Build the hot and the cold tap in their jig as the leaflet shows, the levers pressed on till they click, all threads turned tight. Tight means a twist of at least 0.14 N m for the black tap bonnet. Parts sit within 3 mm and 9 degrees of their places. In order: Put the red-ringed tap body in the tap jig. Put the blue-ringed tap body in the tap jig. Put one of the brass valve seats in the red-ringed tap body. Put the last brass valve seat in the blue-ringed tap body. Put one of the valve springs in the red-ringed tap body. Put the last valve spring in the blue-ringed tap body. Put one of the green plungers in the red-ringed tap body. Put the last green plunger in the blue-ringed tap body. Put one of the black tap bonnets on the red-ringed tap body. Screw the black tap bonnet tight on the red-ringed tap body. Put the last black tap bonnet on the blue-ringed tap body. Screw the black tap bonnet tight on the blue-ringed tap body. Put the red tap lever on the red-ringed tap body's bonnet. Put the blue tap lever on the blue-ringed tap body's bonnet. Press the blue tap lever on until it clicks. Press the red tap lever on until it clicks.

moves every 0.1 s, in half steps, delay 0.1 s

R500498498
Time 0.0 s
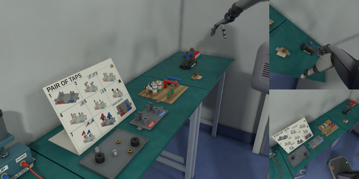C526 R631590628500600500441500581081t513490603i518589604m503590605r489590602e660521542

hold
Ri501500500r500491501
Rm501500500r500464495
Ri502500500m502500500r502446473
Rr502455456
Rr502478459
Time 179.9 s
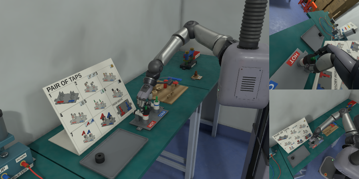C526 R508642489499600503438502421022t515515605i512562605m506538559r491535553e570564553

Rt486502500i513498500
Rt482506500i517494500
Rt487508500i513492500
Rt495509499i505491499
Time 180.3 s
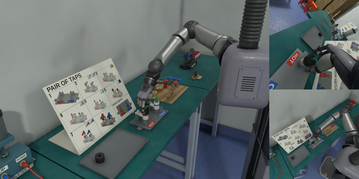C526 R508642489500600503438502421023t502514605i524562605m506538559r491535553e570564553

Rt503511500i497490499
Rt507512500i493489498
Rt508507500i494492498
Rt509506500
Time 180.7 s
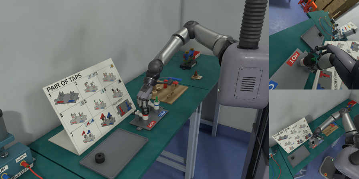C526 R508642489500600503438502421011t497523605i528554605m506538559r491535553e570564553

Rt510506500i494493498
Rt511506499i493494497
Rt511506499i491494498
Rt512507498i492493497
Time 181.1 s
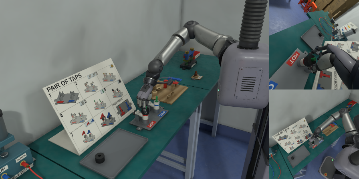C526 R508642489500600503438502421013t501521605i525556606m506538559r491535553e570564553

Rt512508498i492492498
Rt511509498i494491498
Rt509510498i495490498
Rt505499500i496500500
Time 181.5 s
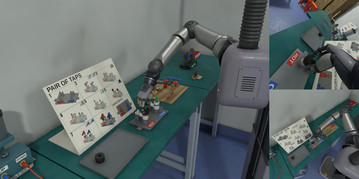C526 R508642489499600503438502421019t510518605i516560606m506538559r491535553e570564553

Rt503496500i498503500
Rt502495500i499504500
R502500498t496496500i503503500
Rt489499500i511500500
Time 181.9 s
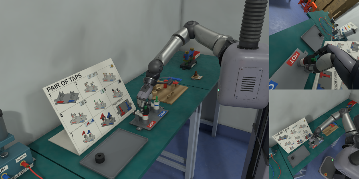C526 R508642489500600503438502421023t515515605i512563606m506538559r491535553e570564553

Rt483504500i516496500
Rt483508499i515493499
Rt491509499i508492499
Rt500511500i500490499
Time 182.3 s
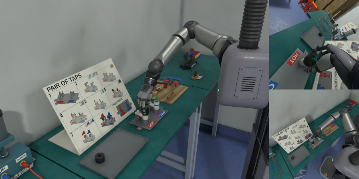C526 R508642489499600503438502421021t499515605i527561606m506538559r491535553e570564553

Rt507512500i495489498
Rt509508500i494491498
Rt509507500
Rt509506500i494493498
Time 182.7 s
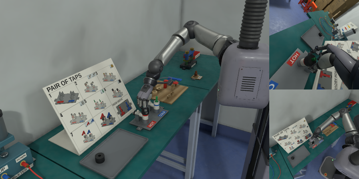C526 R508642489500600503438502421010t498523605i528554605m506538559r491535553e570564553

Rt509506500i493494498
Rt511506499i492494498
Rt512507498i492493497
Rt513508498i492492497
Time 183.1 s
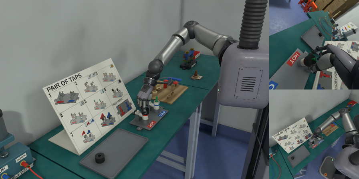C526 R508642489500600503438502421015t502520605i524557606m506538559r491535553e570564553

Rt512509498i492491497
Rt511510498
Rt507499500i495500500
Rt506497500i497502500
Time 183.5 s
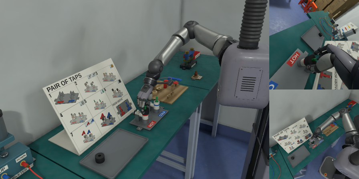C526 R508642489499600503439502421019t509518605i515560605m506538559r491535553e570564553

Rt503495500i498505500
R498500500t499496500i501504500
Rt492498500i508502500
Rt484502500i514497500
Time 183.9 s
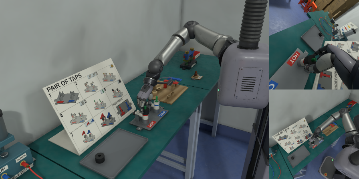C526 R508642489500600503438502421025t515514605i512564605m506538559r491535553e570564553

Rt482506500i516493500
Rt488508500i511492500
Rt497510500i503491499
Rt505512500i496489498
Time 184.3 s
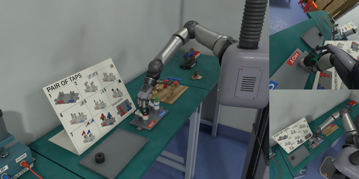C526 R508642489500600503438502421019t497517605i529559605m506538559r491535553e570564553

Rt508512500i494489498
Rt509508500i495492498
Rt509506500i494493498
Rt509505499i493493497
